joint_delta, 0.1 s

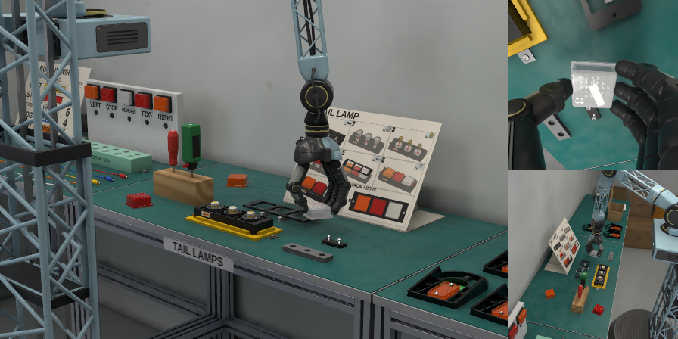R joints 26 68 -5 106 26 7 -29, 548 -297 80, -2 -3 -100, 91 -42 0, 50, tips 0 -37 175, 30 35 178, 0 36 178, -30 35 178. Torso joints 772. Camera -1049 -1587 669, 71 67 -24, 69 -73 0

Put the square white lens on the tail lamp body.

R470477515583458444462485t500516496i500491498m500491498r500490498
